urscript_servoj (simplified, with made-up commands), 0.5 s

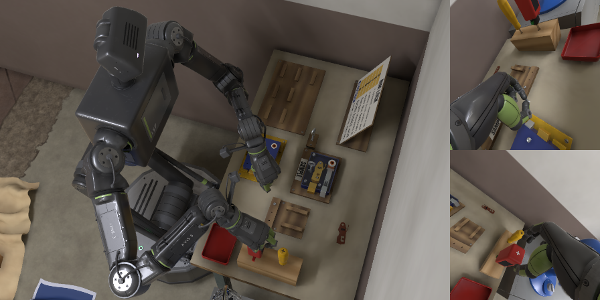R joints 58 56 -47 122 52 -92 53, 475 -242 248, -1 0 -100, 100 -3 -1, 59, tips 15 10 124, 23 84 125, 6 84 125, -10 40 66, -22 39 60. L joints 28 18 -47 112 27 -81 16, 412 -3 66, -6 0 -100, -76 65 4, 0, tips 17 -35 107, 19 -53 108, 7 -45 63, -10 -42 56, -22 -42 51. Torso joints 444. Base. Camera 669 -725 1755, -22 42 -88, 94 33 -7
right: servoj([1.0176, 0.9732, -0.8116, 2.1293, 0.9105, -1.6030, 0.9206])
right: rq_move(99)
right: set_thumb([0.015, 0.010, 0.124])
right: set_index([0.023, 0.084, 0.125])
right: set_middle([0.006, 0.084, 0.125])
right: set_ring([-0.010, 0.040, 0.066])
right: set_little([-0.022, 0.039, 0.060])
left: servoj([0.4843, 0.3072, -0.8277, 1.9484, 0.4752, -1.4135, 0.2878])
left: rq_move(255)
left: set_thumb([0.017, -0.035, 0.107])
left: set_index([0.019, -0.053, 0.108])
left: set_middle([0.007, -0.045, 0.063])
left: set_ring([-0.010, -0.042, 0.056])
left: set_little([-0.022, -0.042, 0.051])
set_torso([0.444])
set_base([0.000, 0.000, 0.0000])

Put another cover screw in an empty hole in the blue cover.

right: servoj([1.0170, 0.9734, -0.8119, 2.1256, 0.9104, -1.6010, 0.9180])
right: set_middle([0.006, 0.083, 0.125])
right: set_ring([-0.010, 0.041, 0.066])
right: set_little([-0.021, 0.039, 0.060])
left: servoj([0.3091, 0.5407, -0.7389, 2.1930, 0.5788, -1.4208, 0.3011])
left: rq_move(253)
left: set_thumb([0.019, -0.044, 0.102])
left: set_index([0.021, -0.046, 0.104])
left: set_ring([-0.011, -0.042, 0.057])
left: set_little([-0.021, -0.042, 0.051])
set_base([0.000, 0.000, -0.0003])
